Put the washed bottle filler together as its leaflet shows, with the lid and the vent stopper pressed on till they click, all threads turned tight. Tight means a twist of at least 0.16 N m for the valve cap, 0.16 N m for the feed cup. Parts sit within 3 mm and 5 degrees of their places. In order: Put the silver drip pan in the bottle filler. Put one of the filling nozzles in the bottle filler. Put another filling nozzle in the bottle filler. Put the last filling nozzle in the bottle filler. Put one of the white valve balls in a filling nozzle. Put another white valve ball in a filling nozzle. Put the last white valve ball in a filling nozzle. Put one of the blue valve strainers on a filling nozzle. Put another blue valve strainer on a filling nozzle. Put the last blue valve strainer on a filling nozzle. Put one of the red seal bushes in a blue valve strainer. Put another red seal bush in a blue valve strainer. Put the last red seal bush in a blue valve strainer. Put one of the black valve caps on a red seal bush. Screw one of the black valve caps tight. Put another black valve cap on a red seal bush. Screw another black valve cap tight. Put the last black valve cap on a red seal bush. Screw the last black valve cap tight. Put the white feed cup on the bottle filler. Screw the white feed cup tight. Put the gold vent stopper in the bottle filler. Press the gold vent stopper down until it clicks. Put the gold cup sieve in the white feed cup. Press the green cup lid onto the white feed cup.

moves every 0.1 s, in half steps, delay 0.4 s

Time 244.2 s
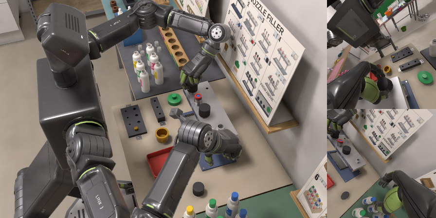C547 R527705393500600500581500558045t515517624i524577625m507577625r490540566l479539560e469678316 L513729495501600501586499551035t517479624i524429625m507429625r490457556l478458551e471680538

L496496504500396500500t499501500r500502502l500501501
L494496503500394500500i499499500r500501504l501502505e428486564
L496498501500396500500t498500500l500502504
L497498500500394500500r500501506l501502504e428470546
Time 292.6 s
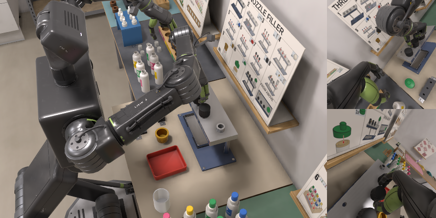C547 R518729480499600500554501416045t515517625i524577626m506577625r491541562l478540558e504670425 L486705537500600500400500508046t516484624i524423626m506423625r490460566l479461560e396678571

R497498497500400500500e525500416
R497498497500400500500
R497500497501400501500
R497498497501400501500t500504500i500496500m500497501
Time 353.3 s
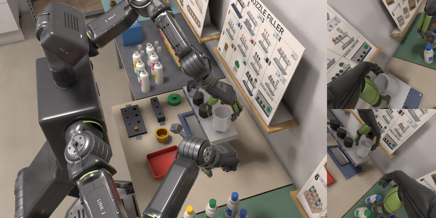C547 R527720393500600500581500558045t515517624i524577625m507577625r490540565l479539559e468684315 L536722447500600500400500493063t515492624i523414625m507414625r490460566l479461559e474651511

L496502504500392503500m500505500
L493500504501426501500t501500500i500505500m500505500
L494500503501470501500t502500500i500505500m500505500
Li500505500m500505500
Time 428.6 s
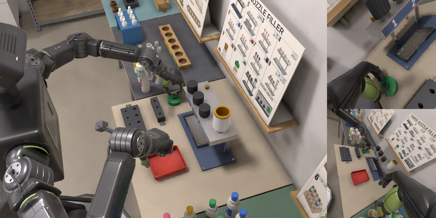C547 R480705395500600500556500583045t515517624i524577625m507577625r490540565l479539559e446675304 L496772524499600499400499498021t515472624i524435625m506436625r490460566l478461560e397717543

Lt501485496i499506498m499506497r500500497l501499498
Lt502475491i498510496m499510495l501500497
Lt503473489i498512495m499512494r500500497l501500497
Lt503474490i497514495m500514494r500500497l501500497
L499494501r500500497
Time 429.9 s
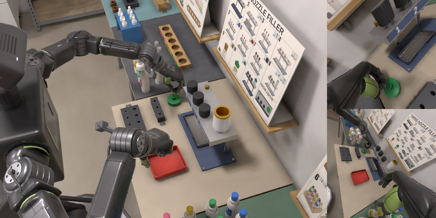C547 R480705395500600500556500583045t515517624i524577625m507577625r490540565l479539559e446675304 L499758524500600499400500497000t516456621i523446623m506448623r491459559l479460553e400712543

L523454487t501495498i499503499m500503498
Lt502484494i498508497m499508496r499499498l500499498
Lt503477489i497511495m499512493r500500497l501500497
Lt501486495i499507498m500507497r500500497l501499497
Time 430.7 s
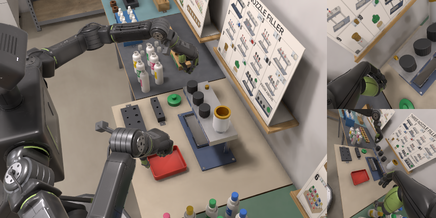C547 R480705395500600500556500583045t515517624i524577625m507577625r490540565l479539559e446675304 L511734520500600499400500496000t515456623i524449625m505452624r490460563l479461557e414704538

L463564509500502500500t499516500i500485500m500486500r500501503l500500503
L453582513t499516500i500485500m500484500r500501503l500500503
L447594513499502501500r500500502
L448596511r500500502l500500502
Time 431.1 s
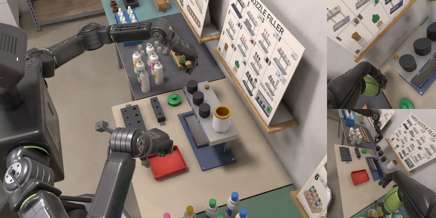C547 R480705395500600500556500583045t515517624i524577625m507577625r490540565l479539559e446675304 L510736520500600500400500496000t516458624i524448625m506449625r490460561l479461555e412706539

L460582509
L473564506r500499501
L486540502500502500500
hold
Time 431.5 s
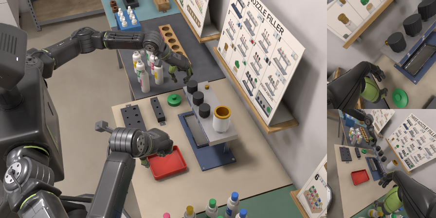C547 R480705395500600500556500583045t515517624i524577625m507577625r490540565l479539559e446675304 L500755522500600499400500497028t515475624i524432626m506432625r490460565l479461559e400713543

hold
hold
L499510499
L501524499t500496501i499506500m500505500
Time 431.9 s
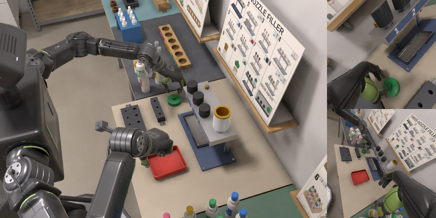C547 R480705395500600500556500583045t515517624i524577625m507577625r490540565l479539559e446675304 L495767523499600499400499498030t515476624i524431626m506431625r490460566l478461560e397716543

L501532499
L499530499t500496500i500506500m500505500e504506496
L497518500t500494500i500506500m500505500
L499504501i500506500m500505500
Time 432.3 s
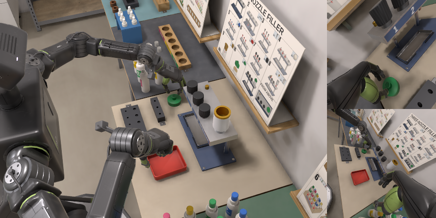C547 R480705395500600500556500583045t515517624i524577625m507577625r490540565l479539559e446675304 L495769523499600499400499498030t515476624i524431626m506431625r490459566l478461560e397717543

Lt500501500m500505500
Lt500501499i500501499m500505500
Lt501487497i499507498m500504498r500500499l500500499
Lt503475492i498510496m500506496r500500497l500500497
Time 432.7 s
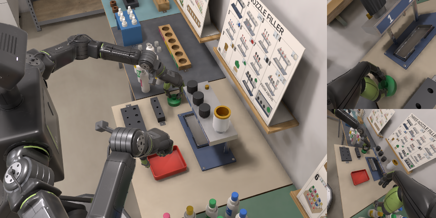C547 R480705395500600500556500583045t515517624i524577625m507577625r490540565l479539559e446675304 L496774523499600499400499498017t515471625i524439626m506438625r490459566l478461560e397718542

Lt503474492i498511496m499507496l501500497
Lt502478493r500500497
L499494499r500500497l501499498
L499478499t503480493l501500498
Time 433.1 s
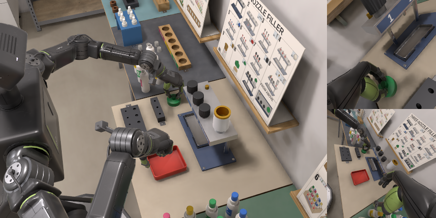C547 R480705395500600500556500583045t515517624i524577625m507577625r490540565l479539559e446675304 L496774523499600499400499498014t515470624i524441626m506441625r490459565l478460559e397718542

L496456496r500500497l500500498
L489424485l500500498
L485400471499498501500r500500497l500500498
L481392455t503478493i497513496m500509496l500499498
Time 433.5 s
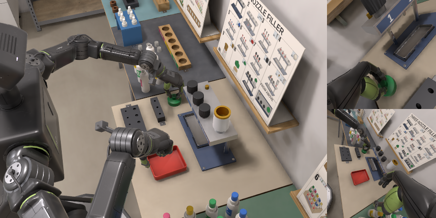C547 R480705395500600500556500583045t515517624i524577625m507577625r490540565l479539559e446675304 L496774523499600499400499498013t514468624i524441626m505440625r490459562l479460556e397718542

L479394441t503476491i497514495m500511495r499499498l500499498
L484398431499500499500t504473489i497516494m500512494
L491404424t504472489l500499499e539470492
L503408419500498500500r500499499l500499499
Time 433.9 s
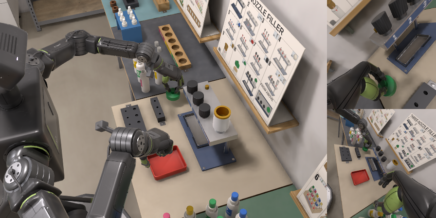C547 R480705395500600500556500583045t515517624i524577625m507577625r490540565l479539559e446675304 L493757519499600498400499497013t514468624i524440626m505440625r491460559l479460553e397712545

L515410414
L528418414
L539422414r500498499
L550428418500502500500t504475491i497515494m499511495
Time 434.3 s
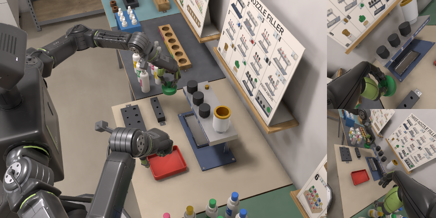C547 R480705395500600500556500583045t515517624i524577625m507577625r490540565l479539559e446675304 L491736504500600498400500497012t514468624i525441626m506440625r490459557l478459552e405706543

L560432420t503480493i497512495m500509496
L568438420e579454424
L572444422500500497500e573454416
L578452419t504477491i497514495m499510495e566456409
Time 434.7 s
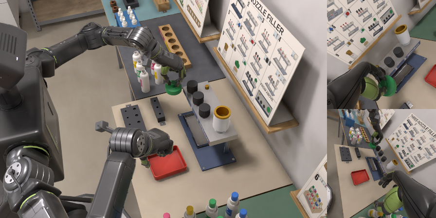C547 R480705395500600500556500583045t515517624i524577625m507577625r490540565l479539559e446675304 L498719485500600498400500496012t514468624i525441626m506440625r490457556l478458551e423699532

L581464420t504474490i497515494m499511494e558458400
L582478421500502497500t504472489i497516494m499512494e548462398
L579488424e539470393
L564504440
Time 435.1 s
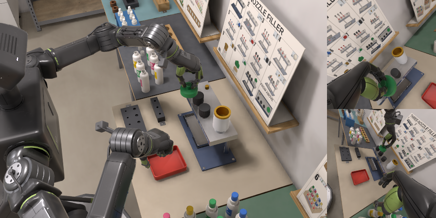C547 R480705395500600500556500583045t515517624i524577625m507577625r490540565l479539559e446675304 L515705466500600498400500497013t515468624i524440626m507440625r490457556l478458551e439689514

L546518456
L524512479e506492465
hold
L500498506500500497500
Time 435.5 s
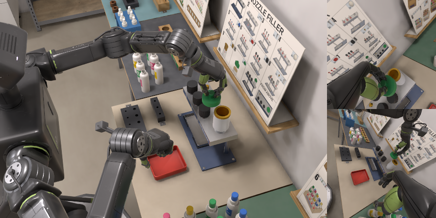C547 R480705395500600500556500583045t515517624i524577625m507577625r490540565l479539559e446675304 L530702451500600499400500498012t515468624i525441626m507441625r490457556l478458551e448682492

Lt503479492i496513495m499509496
Lt503480493i496512495m499508496
hold
L497502503497500503500
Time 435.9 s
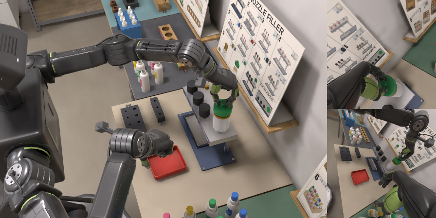C547 R480705395500600500556500583045t515517624i524577625m507577625r490540565l479539559e446675304 L535705446501600499400501498012t515468624i525441626m507441625r490457556l478458551e449681488

L497506505494500505500
L498510504e499494501
L497512503e500494503
L497514503e501504501
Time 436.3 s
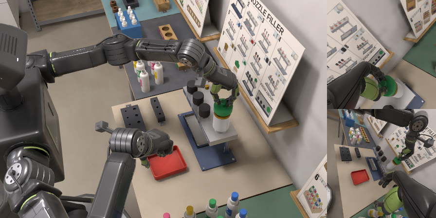C547 R480705395500600500556500583045t515517624i524577625m507577625r490540565l479539559e446675304 L535705446501600499400501498013t515468624i524440626m506441624r490457556l478458551e449681487

L496518501499500501500e500514500
L496516501e500508503
L496514501
L499506501
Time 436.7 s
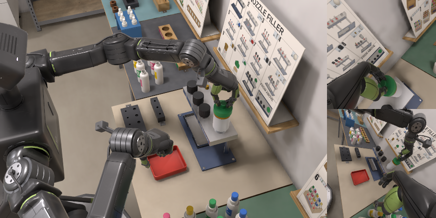C547 R480705395500600500556500583045t515517624i524577625m507577625r490540565l479539559e446675304 L536708447499600497400499498013t515468624i524440626m506441624r490457556l478458551e449681488

hold
hold
L496504501
L496512501
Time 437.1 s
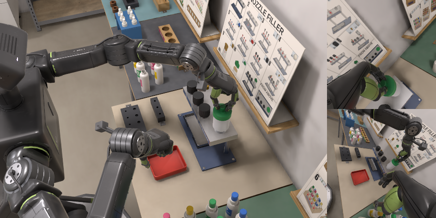C547 R480705395500600500556500583045t515517624i524577625m507577625r490540565l479539559e446675304 L535711447498600496400498498013t515468624i524440626m506441624r490457556l478458551e449683489

L496518501t502478493i498513496m500508497
L497524500t503476491i498515495m500509496
Lt503473489i497516494m500511495
L497520500t503472489i497516494
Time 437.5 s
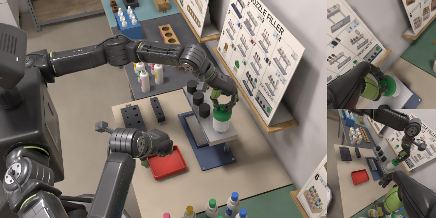C547 R480705395500600500556500583045t515517624i524577625m507577625r490540565l479539559e446675304 L535712447499600496400499498013t515468624i524440625m506441624r490457556l478458551e449683489

L497508500i497515494m499512495
L497498500
L499490501
L497486500
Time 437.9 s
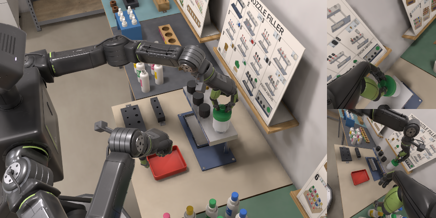C547 R480705395500600500556500583045t515517624i524577625m507577625r490540565l479539559e446675304 L535712447500600496400499498012t515468624i524441626m507441624r490457556l478458551e449684489

L497486500
hold
hold
L497490500t502485495i498508497m500506497
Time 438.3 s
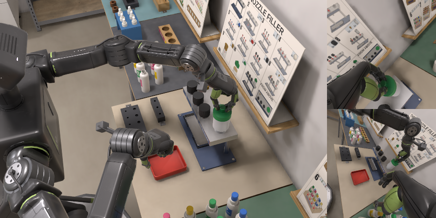C547 R480705395500600500556500583045t515517624i524577625m507577625r490540565l479539559e446675304 L535712447498600496400498498012t515469624i525441626m506441624r490457556l478458551e449683489

L497492500t500501500i500501500m500501500
Lt500502500i500498500m500498500
L496488501t500503500i500496500m500496500
L488472505t500505500i500491500m500492500r500501502l500501501
L478460514500502500500i499493500m500492500r500504504l501503503
L456464534500506500500t500502500m500495500r500501505l500501504
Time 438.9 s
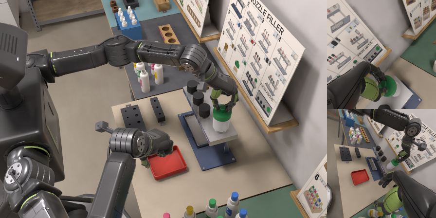C547 R480705395500600500556500583045t515517624i524577625m507577625r490540565l479539559e446675304 L536711447498600496400498498017t515472625i525440626m506440625r490457556l478458551e449683489

L431476551500510500500t500499500r500501503l500501503
L413486565500512500500r500499504l500499504
L403490571500514500500e448514610
L400494571501514501500r500499503
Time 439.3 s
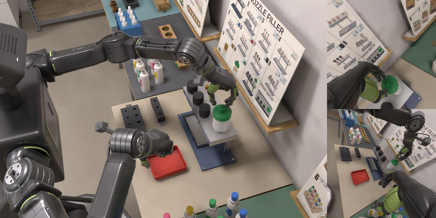C547 R480705394500600500556500583045t515517624i524577625m507577625r490540565l479539559e446675304 L529704451499600496400499501029t515476625i524432626m506432625r490459560l478460554e447681495

L398498569501514501500r500500502l500500501
L398502569501516501500
L400502571501516501500l500501501
L398502572501514501500r500501501
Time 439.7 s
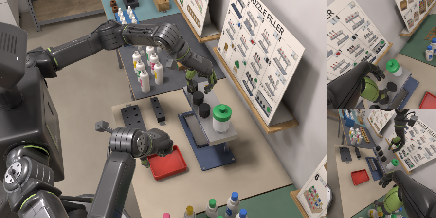C547 R480705395500600500556500583045t515517624i524577625m507577625r490540565l479539559e446674304 L512702464500600497400500509028t515474625i524432626m506432625r490458563l478459558e437684518

L400502571501514501500
L397502571501514501500r500501501
L397502571501516501500l501500501
L398504569500516503500
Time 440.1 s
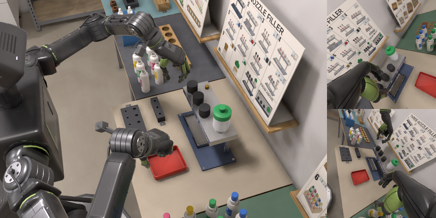C547 R480705395500600500556500583045t515517624i524577625m507577625r490540565l479539559e446675303 L491703479500600498402500520028t515474625i524432626m506432625r490459565l478460559e420689536

L401504570500514503500
L401502570501514501500
L404502567501514501500
L422500554500512500500
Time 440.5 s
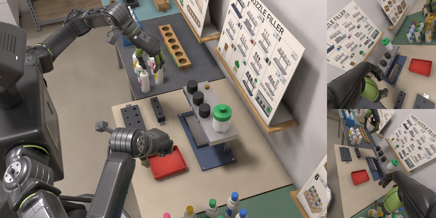C547 R480705395500600500556500583045t515517624i524577625m507577625r490540565l479539559e446675304 L467704496500600499405500532028t515474625i524432626m506432625r490460566l479460559e397692548

L443500538500508500500
L469500520
L490500507500502503500
hold
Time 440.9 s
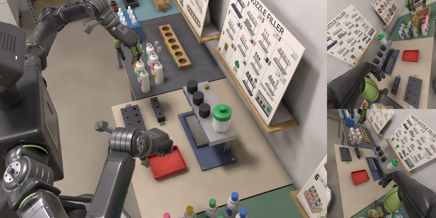C547 R480705395500600500556500583045t515517624i524577625m507577625r490540565l479539559e446675304 L449705509501600500408501540028t515474625i524432626m506432625r490460566l479460560e370690553

L501498499
hold
hold
hold
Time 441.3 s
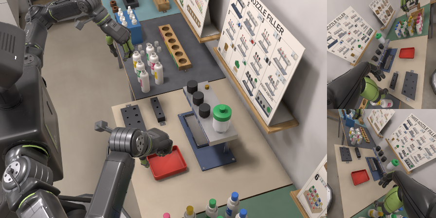C547 R480705395500600500556500583045t515517624i524577625m507577625r490540565l479539559e446675304 L447705510500600500409500541028t515474625i524432626m506432625r490460566l479460560e364689552

hold
hold
hold
hold
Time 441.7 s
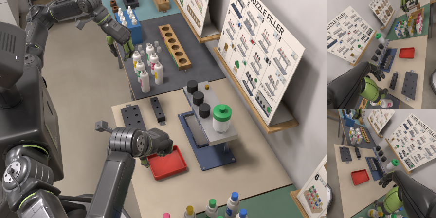C547 R480705395500600500556500583045t515517624i524577625m507577625r490540565l479539559e446675304 L447705510500600500409500541028t515474625i524432626m506432625r490460566l479460560e365689552

hold
hold
hold
hold
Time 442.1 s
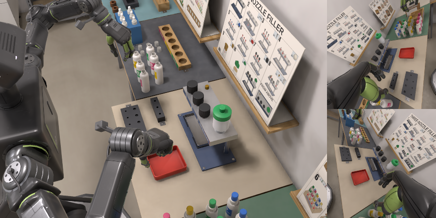C547 R480705395500600500556500583045t515517624i524577625m507577625r490540565l479539559e446675304 L447705510500600500409500541028t515474625i524432626m506432625r490460566l479460560e365689552

hold
hold
hold
hold
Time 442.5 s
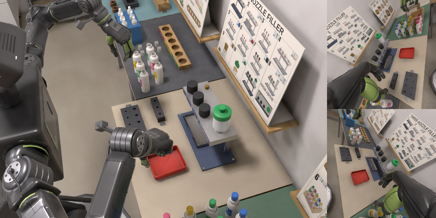C547 R480705395500600500556500583045t515517624i524577625m507577625r490540565l479539559e446675304 L447705510500600500409500541028t515474625i524432626m506432625r490460566l479460560e365689552

done
